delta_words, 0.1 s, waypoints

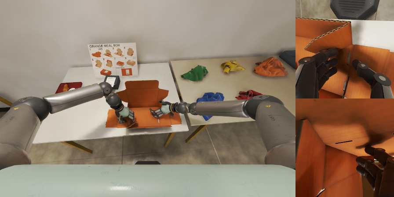R 51 739 440, -75 57 35, -38 7 -92, 60, tips 0 -45 145, 23 50 146, 0 32 147, -23 33 147. L -139 739 334, 26 96 -11, -97 25 -9, 29, tips 0 25 145, 23 -23 147, 0 -23 147, -23 -23 147. Base. Head 0 54. Camera 777, 0 81 58, 100 0 0

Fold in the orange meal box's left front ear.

R right 2 down 10 near 2 tipaway 1 tipright 1 close 1t500500501i500495501m500500500r500500500 L left 80 up 20 tipaway 5 ccw 1 tipright 3 open 1t500501500i500500500m500500500r500500500 B500500500 E501500
